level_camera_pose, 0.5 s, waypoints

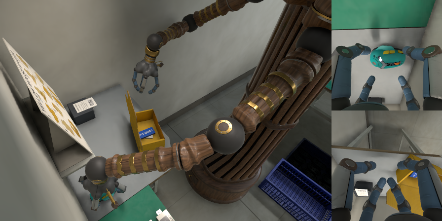R -88 858 912, -24 94 -24, 1 -24 -97, 48, tips 0 -52 179, 52 0 179, 0 15 179, -15 0 179. L -216 938 372, -13 97 19, -16 16 -97, 116, tips 0 70 179, 70 0 179, 0 -66 183, -66 0 182. Base. Camera 1808, 5 75 66, 100 -6 0
R478714478476594476501476403048t500500500i500500500m500500500r500500500 L446734343487597519484516403116t500500500i500500500m500500500r500500500 B500500500

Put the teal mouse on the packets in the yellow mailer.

R478715478476594476501476403048 L445744343487597518484516403121t500499499m500495498r495500498
